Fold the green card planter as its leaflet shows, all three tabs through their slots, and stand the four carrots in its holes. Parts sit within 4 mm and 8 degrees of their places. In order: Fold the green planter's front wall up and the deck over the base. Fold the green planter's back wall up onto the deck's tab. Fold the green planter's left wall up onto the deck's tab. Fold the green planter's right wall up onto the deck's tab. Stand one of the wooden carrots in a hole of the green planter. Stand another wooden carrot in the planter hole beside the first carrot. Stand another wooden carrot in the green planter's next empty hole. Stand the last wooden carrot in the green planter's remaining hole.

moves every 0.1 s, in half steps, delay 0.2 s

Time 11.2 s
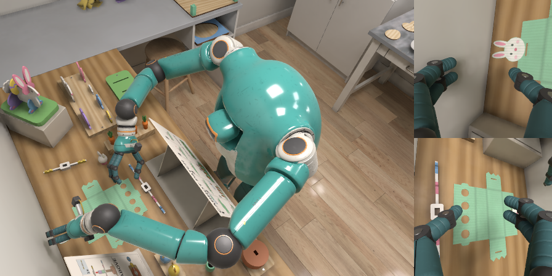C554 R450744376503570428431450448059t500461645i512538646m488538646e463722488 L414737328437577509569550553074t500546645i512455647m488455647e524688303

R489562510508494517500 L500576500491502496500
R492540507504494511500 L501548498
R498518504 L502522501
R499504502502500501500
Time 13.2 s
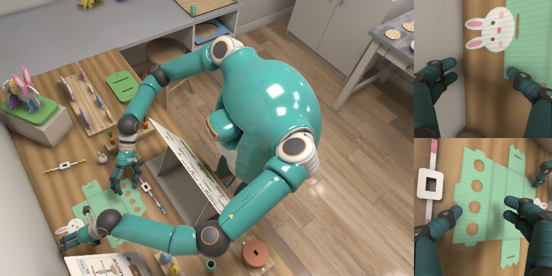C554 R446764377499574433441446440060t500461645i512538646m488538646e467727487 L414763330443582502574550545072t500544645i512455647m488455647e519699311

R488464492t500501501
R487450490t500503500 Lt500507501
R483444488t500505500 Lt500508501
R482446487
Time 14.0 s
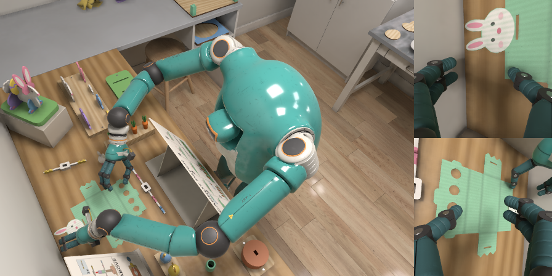C554 R440748373499574433441445440059t500461646i512538646m488538646e461720483 L413763329443582502574550545073t500545646i512455647m488455647e519699311

R499508502497502497500
R518540519494504493500 Lt500509499
R527556528493506490500
R530556527493506490500 Lt500509499
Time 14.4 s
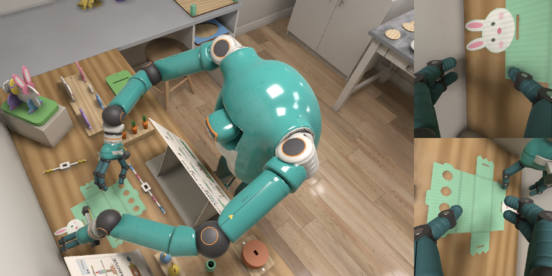C554 R439746372500574432440446442059t500461646i512538646m488538646e460717480 L413763329443582502574550545074t500546646i512455647m488455647e519699311

R532552526493504490500
R532546526493504490500 Lt500509500
R520544520495504491500 Lt500509500
R507542510496504494500 Lt500510500
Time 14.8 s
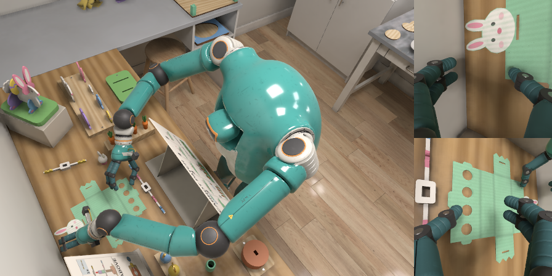C554 R445758378502570429434448447059t500461646i512538646m488538646e466726489 L413763329443582502574551545074t500546645i512455647m488455647e519699311

R499526502
R500510500499500497500
hold
hold
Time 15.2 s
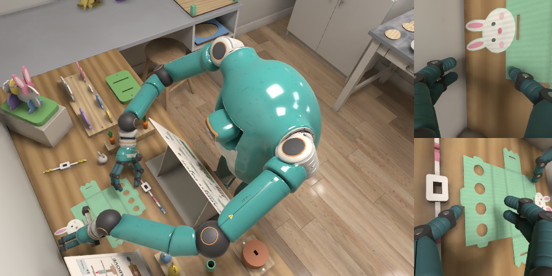C554 R447764380503568427430449450059t500461646i512538646m488538646e471731492 L413763329442582502574551545075t500546645i512455647m488455647e519699311

R497502497506494507500
R496504494510488516500
R494504493511486518500
R496506494510488518500
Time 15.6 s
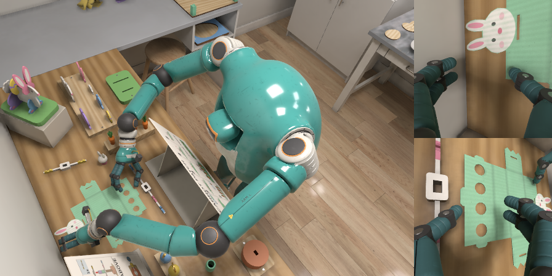C554 R447764379503570428434448446059t500461646i512538646m488538646e470730492 L413763329442582502574551545075t500547645i512455647m488455647e519699311

R494506495506492511500t500498499
R492506494t500497500 Lt500509500
R490506493502500501500
R490506493t500496500
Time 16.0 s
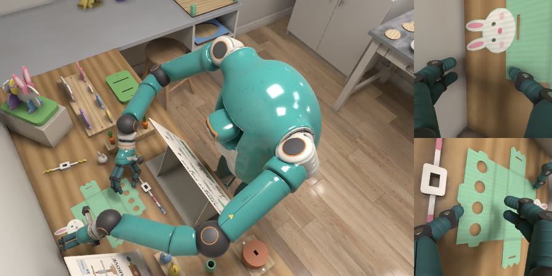C554 R446765378501574432443445439057t500463645i512538646m488538646e468728489 L413763329442582502574551545075t500546645i512455647m488455647e519699311

R489506495 Lt500509500
R489504495
R489496495t500498501
R491486496
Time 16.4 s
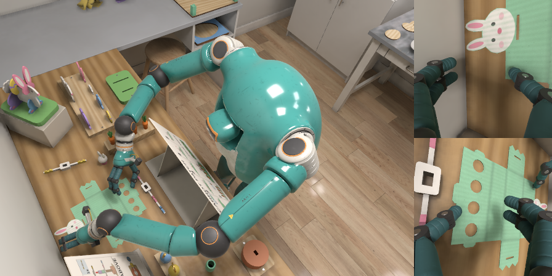C554 R445764377501574433443446438060t500460645i512538646m488538646e467727487 L413763329442582502574551545074t500546645i512455647m488455647e519699311

R492472494t500501501 Lt500509500
R490460493
R485452489t500505500
R482448485t500507500
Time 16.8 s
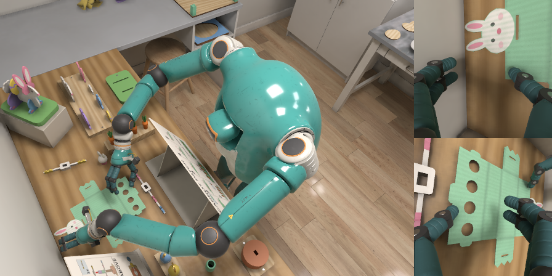C554 R443760376501575433443446438065t500455646i512538646m488538646e465726486 L413763329443582502574551545074t500546645i512455647m488455647e519699311

R480448482t500508500e479470484
R478452481t500509500
R474456480t500509499 Lt500508500
R473460477
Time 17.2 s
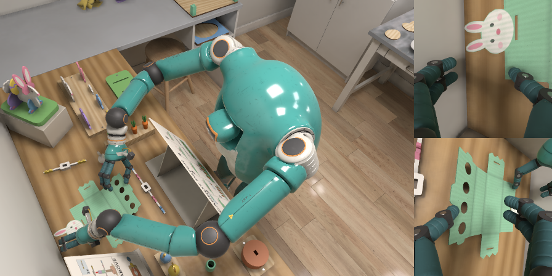C554 R440750374501575433444445438063t500457646i512538646m488538646e461720483 L413763329442582502574551545074t500546645i512455647m488455647e519699311

R475468478t500506499
R482480485
R499508502497502497500t500502500
R517534516494504493500t500500501
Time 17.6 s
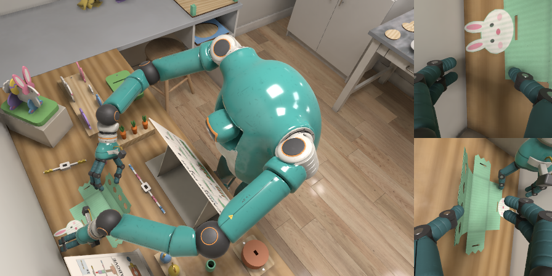C554 R435742370501575433444445438056t500464645i512538646m488538646e458715478 L413763329443582502574551545074t500546645i512455647m488455647e519699311

R524550524495504491500
R526550525494504493500t500499500
R525552522494504493500t500499500
R525554522494504493500t500499500
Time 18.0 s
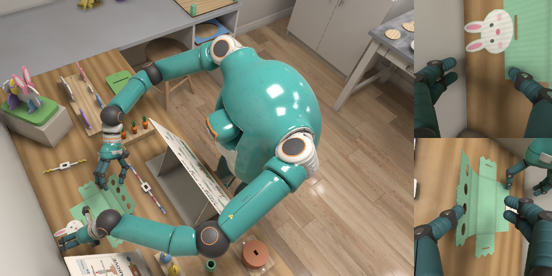C554 R438748373503572431439447441057t500463646i512538646m488538646e460719481 L413763329443582502574551545074t500546646i512455647m488455647e519699311

R525548522494504493500
R525540522494504493500
R515538516496504494500t500499500
R506536507498502495500
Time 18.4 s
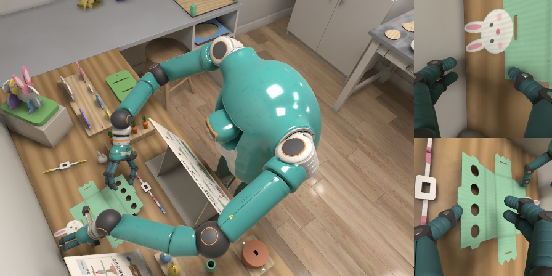C554 R444758378505569428435448445059t500462646i512538646m488538646e466726489 L413763329443582502574551545074t500546646i512455647m488455647e519699311

R501524503
hold
Lt500508499
hold
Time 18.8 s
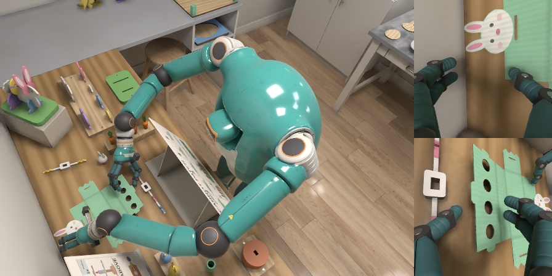C554 R446764380506568427432449447059t500461646i512538646m488538646e470730491 L413763329443582502574551545074t500546646i512455647m488455647e519699311

R496502498
R486504496501500498500
R476504496500500496500
R470500493
R472498489502500496500 Lt500507500
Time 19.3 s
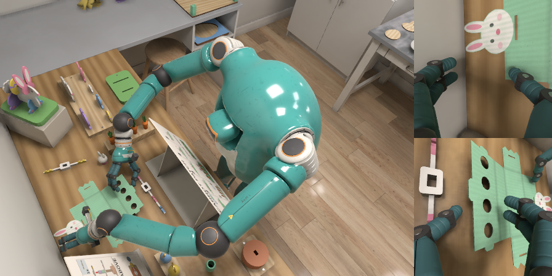C554 R444765379506568427432450447059t500461646i512538646m488538646e469730491 L413763329442582502574551545074t500546645i512455647m488455647e519699311

R476490489502502496500
R480480491500502496500 Lt500507501
R481476494
R482472492502500496500
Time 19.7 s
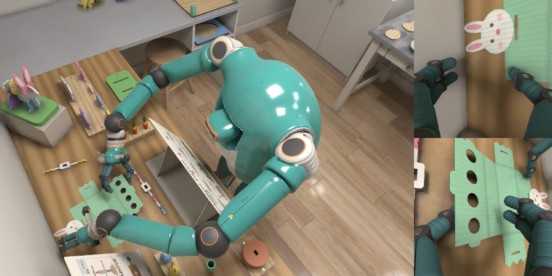C554 R438763378508568427430452447060t500461646i512538646m488538646e467728487 L413763329443582502574551545074t500546645i512455647m488455647e519699311

R479470488502504495500
R473464481502506490500
R465462475504508486500
R457458469504510486500
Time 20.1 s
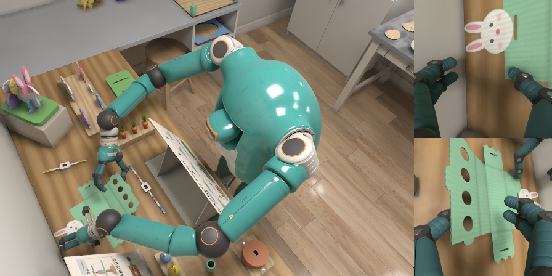C554 R434757375509569428427455448060t500461646i512538646m488538646e464724483 L413763329443582502574551545074t500546646i512455647m488455647e519699311

R449464466505512485500
R445472462506512483500
R441482460506512483500
R441492460505512485500t500501500
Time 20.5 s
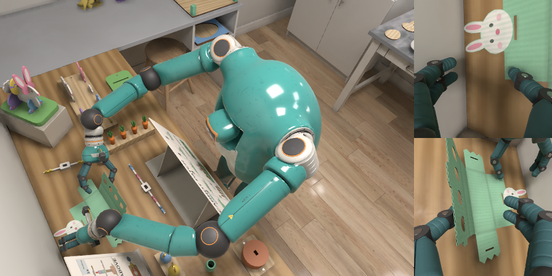C554 R424749369512570429419466452061t500460646i512538646m488538646e459718473 L413763329443582502574551545074t500546646i512455647m488455647e519699311

R447502463507512485500
R460506473505510489500
R495504498500502500500t500502499
R529498524498494510500
